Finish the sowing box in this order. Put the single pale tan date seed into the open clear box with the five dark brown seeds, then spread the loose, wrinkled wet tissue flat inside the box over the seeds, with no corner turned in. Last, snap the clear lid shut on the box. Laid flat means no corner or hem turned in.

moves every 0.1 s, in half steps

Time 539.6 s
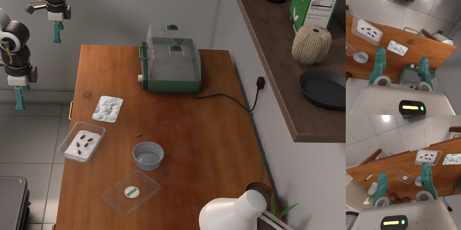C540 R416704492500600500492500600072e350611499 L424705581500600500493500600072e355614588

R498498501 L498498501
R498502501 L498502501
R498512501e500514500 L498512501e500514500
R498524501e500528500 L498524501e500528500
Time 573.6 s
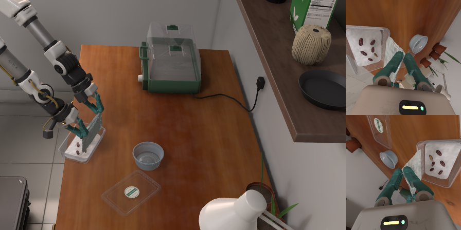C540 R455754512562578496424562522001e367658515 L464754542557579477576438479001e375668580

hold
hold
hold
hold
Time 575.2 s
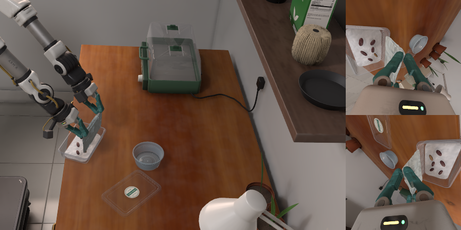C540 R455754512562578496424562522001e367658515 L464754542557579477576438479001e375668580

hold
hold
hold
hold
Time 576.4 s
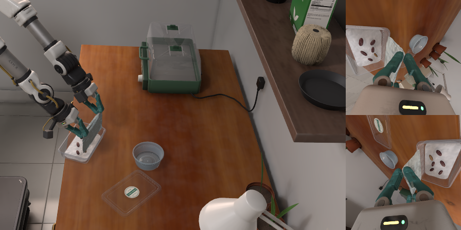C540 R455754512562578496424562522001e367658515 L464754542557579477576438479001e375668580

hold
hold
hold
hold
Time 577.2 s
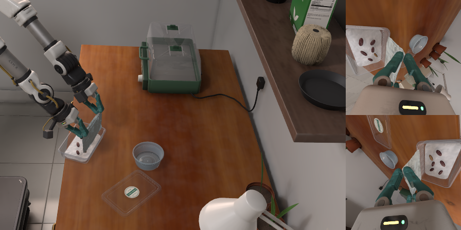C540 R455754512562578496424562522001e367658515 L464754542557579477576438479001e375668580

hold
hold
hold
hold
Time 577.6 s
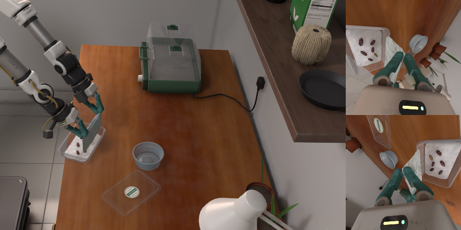C540 R455754512562578496424562522001e367658515 L464754542557579477576438479001e375668580

hold
hold
hold
hold
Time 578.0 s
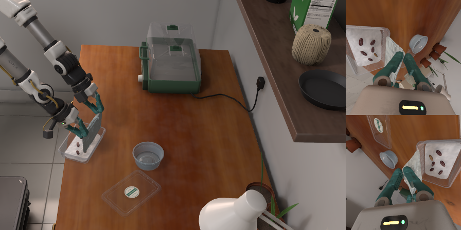C540 R455754512562578496424562522001e367658515 L464754542557579477576438479001e375668580

hold
hold
hold
hold
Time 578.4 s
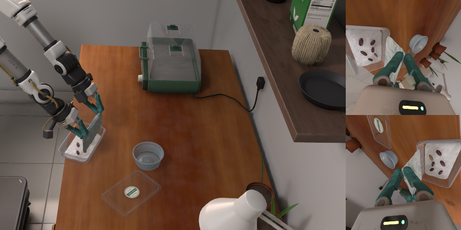C540 R455754512562578496424562522001e367658515 L464754542557579477576438479001e375668580

hold
hold
hold
hold
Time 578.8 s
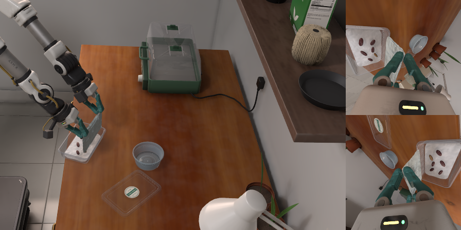C540 R455754512562578496424562522001e367658515 L464754542557579477576438479001e375668580

hold
hold
hold
hold
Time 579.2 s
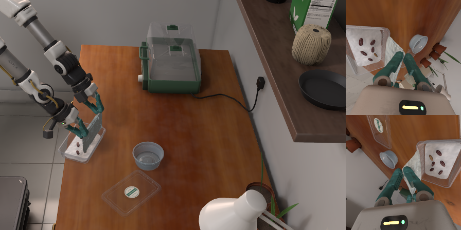C540 R455754512562578496424562522001e367658515 L464754542557579477576438479001e375668580

hold
hold
hold
hold
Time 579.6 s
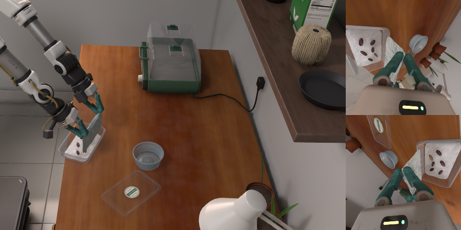C540 R455754512562578496424562522001e367658515 L464754542557579477576438479001e375668580

hold
hold
hold
hold
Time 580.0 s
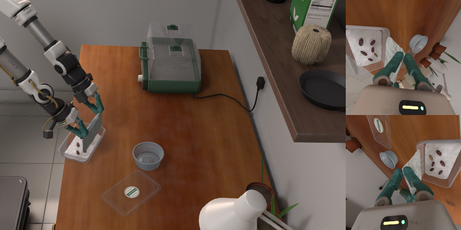C540 R455754512562578496424562522001e367658515 L464754542557579477576438479001e375668580

hold
hold
hold
hold
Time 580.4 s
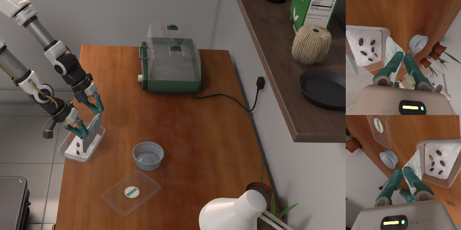C540 R455754512562578496424562522001e367658515 L464754542557579477576438479001e375668580

hold
hold
hold
hold
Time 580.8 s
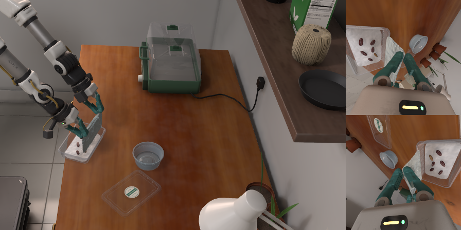C540 R455754512562578496424562522001e367658515 L464754542557579477576438479001e375668580

hold
hold
hold
hold
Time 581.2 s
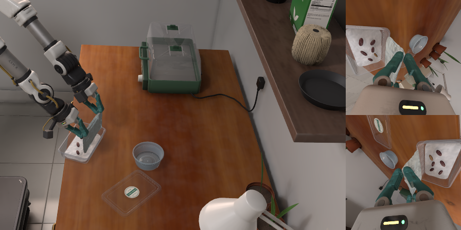C540 R455754512562578496424562522001e367658515 L464754542557579477576438479001e375668580

hold
hold
hold
hold
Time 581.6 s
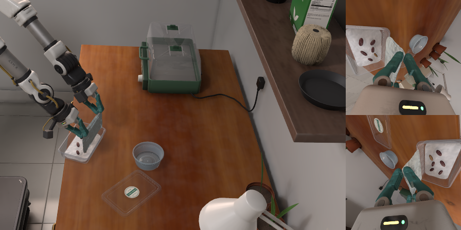C540 R455754512562578496424562522001e367658515 L464754542557579477576438479001e375668580

hold
hold
hold
hold
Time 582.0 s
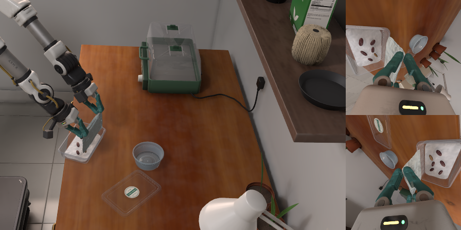C540 R455754512562578496424562522001e367658515 L464754542557579477576438479001e375668580

hold
hold
hold
hold
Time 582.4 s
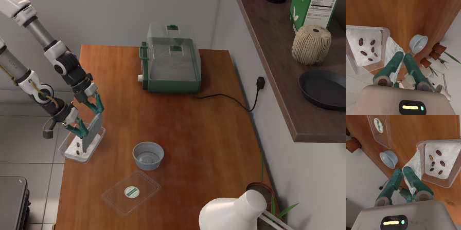C540 R455754512562578496424562522001e367658515 L464754542557579477576438479001e375668580

hold
hold
hold
hold
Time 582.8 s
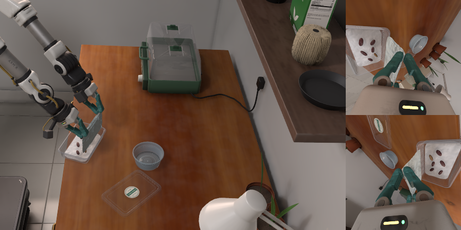C540 R455754512562578496424562522001e367658515 L464754542557579477576438479001e375668580

hold
hold
hold
hold
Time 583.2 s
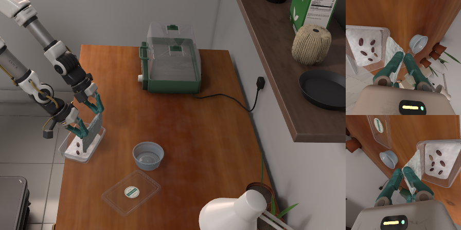C540 R455754512562578496424562522001e367658515 L464754542557579477576438479001e375668580

hold
hold
hold
hold
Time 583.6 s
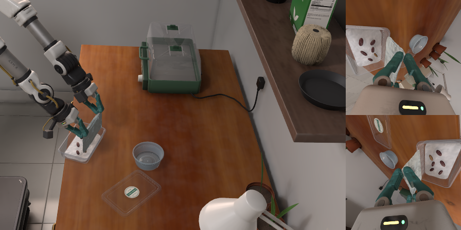C540 R455754512562578496424562522001e367658515 L464754542557579477576438479001e375668580

hold
hold
hold
hold
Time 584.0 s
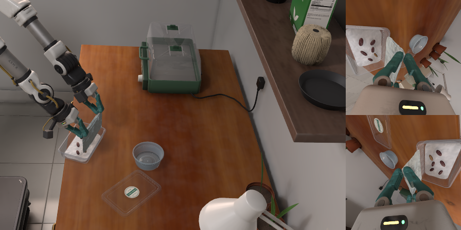C540 R455754512562578496424562522001e367658515 L464754542557579477576438479001e375668580

hold
hold
hold
hold
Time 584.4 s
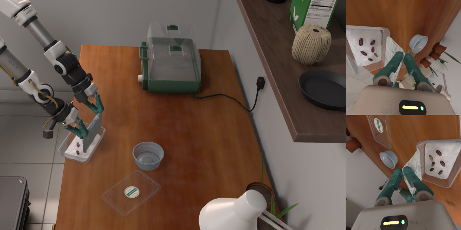C540 R455754512562578496424562522001e367658515 L464754542557579477576438479001e375668580

hold
hold
hold
hold
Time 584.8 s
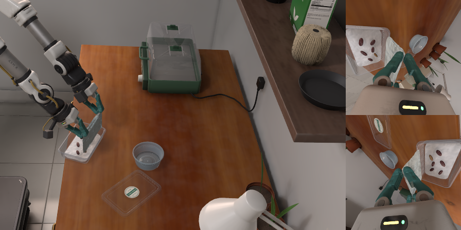C540 R455754512562578496424562522001e367658515 L464754542557579477576438479001e375668580

hold
hold
hold
hold
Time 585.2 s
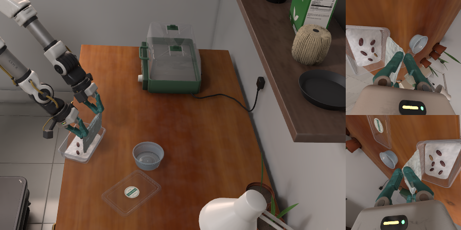C540 R455754512562578496424562522001e367658515 L464754542557579477576438479001e375668580

hold
hold
hold
hold
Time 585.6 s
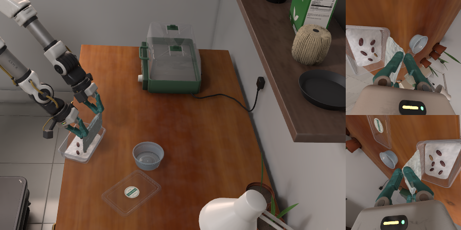C540 R455754512562578496424562522001e367658515 L464754542557579477576438479001e375668580

hold
hold
hold
hold
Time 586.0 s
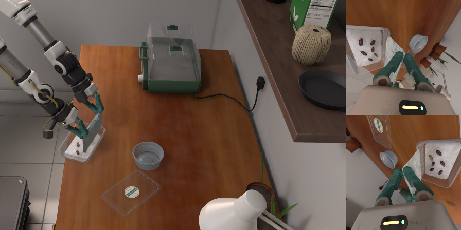C540 R455754512562578496424562522001e367658515 L464754542557579477576438479001e375668580

hold
hold
hold
hold
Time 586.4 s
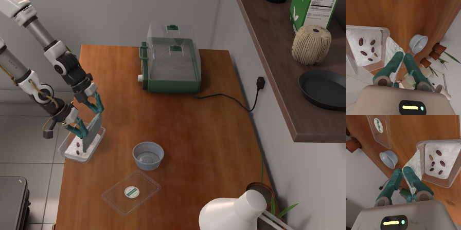C540 R455754512562578496424562522001e367658515 L464754542557579477576438479001e375668580

hold
hold
hold
hold
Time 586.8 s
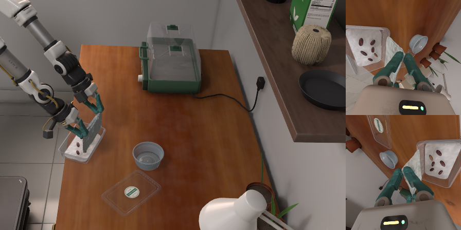C540 R455754512562578496424562522001e367658515 L464754542557579477576438479001e375668580

hold
hold
hold
hold
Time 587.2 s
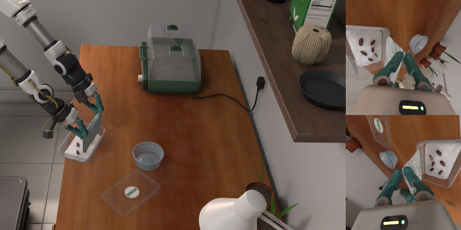C540 R455754512562578496424562522001e367658515 L464754542557579477576438479001e375668580

hold
hold
hold
hold
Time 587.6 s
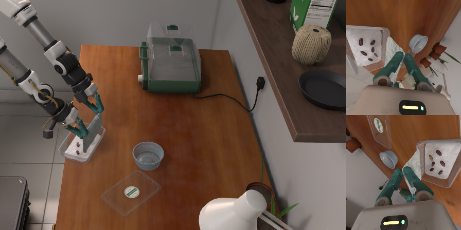C540 R455754512562578496424562522001e367658515 L464754542557579477576438479001e375668580

hold
hold
hold
hold
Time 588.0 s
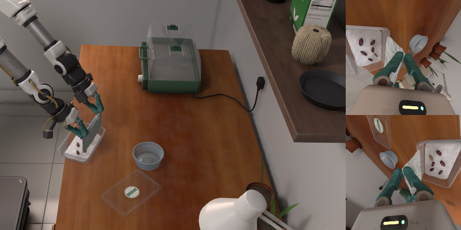C540 R455754512562578496424562522001e367658515 L464754542557579477576438479001e375668580

hold
hold
hold
hold
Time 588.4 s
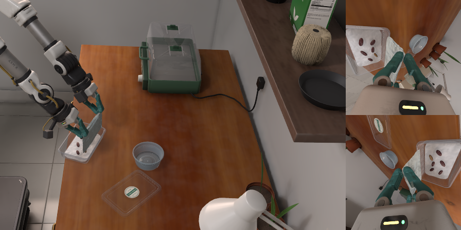C540 R455754512562578496424562522001e367658515 L464754542557579477576438479001e375668580

hold
hold
hold
hold
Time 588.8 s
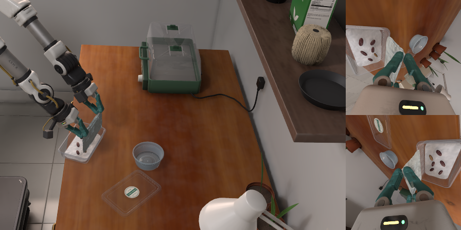C540 R455754512562578496424562522001e367658515 L464754542557579477576438479001e375668580

hold
hold
hold
hold
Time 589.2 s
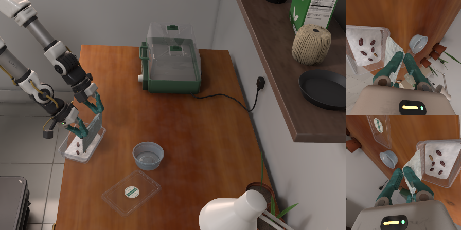C540 R455754512562578496424562522001e367658515 L464754542557579477576438479001e375668580

hold
hold
hold
hold
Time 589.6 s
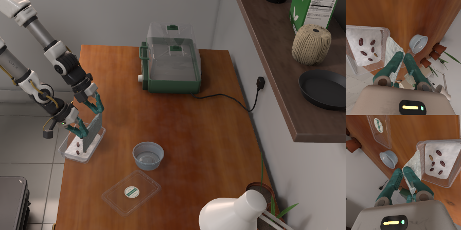C540 R455754512562578496424562522001e367658515 L464754542557579477576438479001e375668580

hold
hold
hold
hold
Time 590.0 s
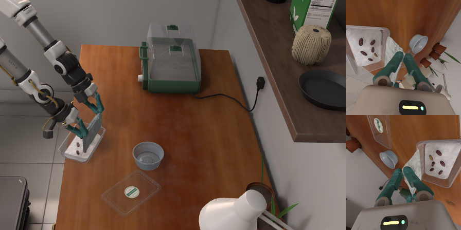C540 R455754512562578496424562522001e367658515 L464754542557579477576438479001e375668580

hold
hold
hold
hold
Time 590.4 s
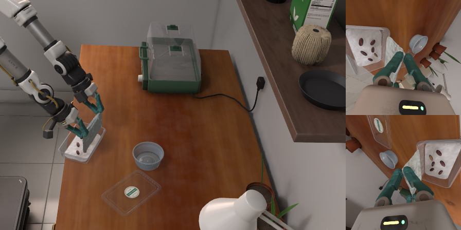C540 R455754512562578496424562522001e367658515 L464754542557579477576438479001e375668580

hold
hold
hold
hold
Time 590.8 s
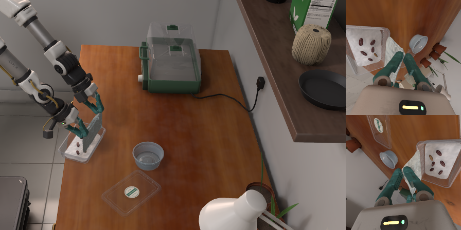C540 R455754512562578496424562522001e367658515 L464754542557579477576438479001e375668580

hold
hold
hold
hold
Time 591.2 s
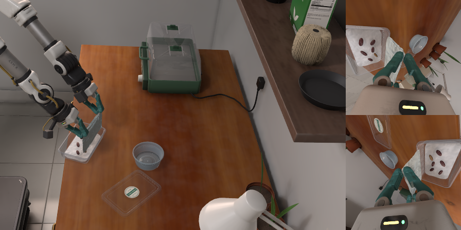C540 R455754512562578496424562522001e367658515 L464754542557579477576438479001e375668580

hold
hold
hold
hold
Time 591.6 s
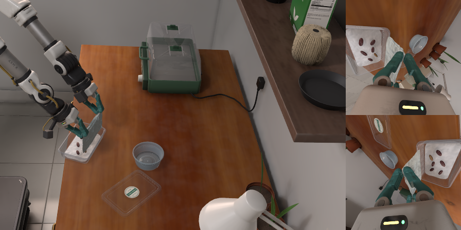C540 R455754512562578496424562522001e367658515 L464754542557579477576438479001e375668580

hold
hold
hold
R498512501501500502500 L498512501501500502500
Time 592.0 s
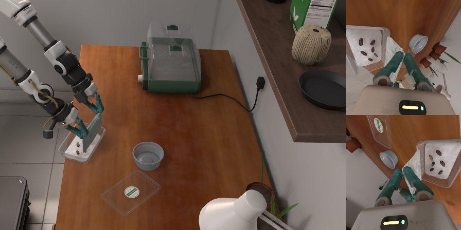C540 R455754512562578496424562522001e367658515 L464754542557579477576439479001e375668580

R500526500501500504500 L500526500501500504500
R502534499501500504500 L502532499501500504500
R502534499501500504500 L502534499501500504500
R500530500 L500530500
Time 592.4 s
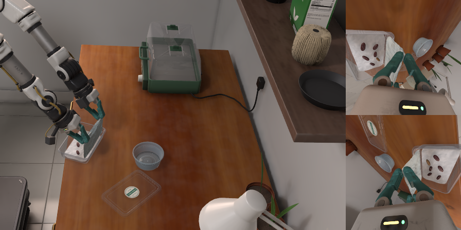C540 R455762511560580497422559522001e372661516 L464762542555581478578441478001e378671579

R496524501 L496524501
R481518505502500501500 L480520503501500502500
R465516509503500503500 L465518509501500504500
R458518511502500506500 L458516511502500506500
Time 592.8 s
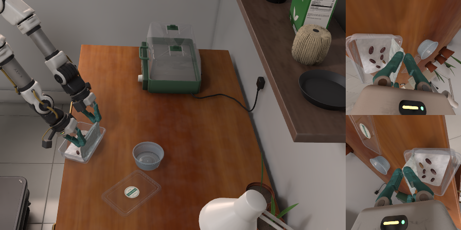C540 R451766513559581498421557523001e373662518 L460766543553582478579443478001e379672578

R458522513500500508500 L458520511502500508500
R459524511503500512500 L461524510503500512500
R461528510505500517500 L461526510505500517500
R463528508507500525500 L463528508507500525500
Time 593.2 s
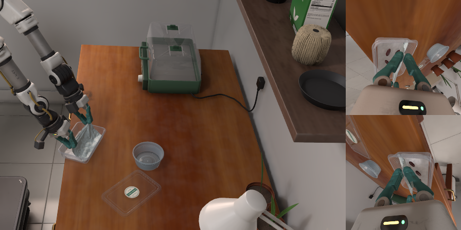C540 R443772515550587500416548524001e373662517 L452771546545587480584451477001e378670579

R463528508509500533500 L463528510509500533500
R471524508510500537500 L471526508510500539500e522524513
R483520505509498535500 L481522505510500537500e526530505
R490510503508498523500 L490512501504502524500e519522503
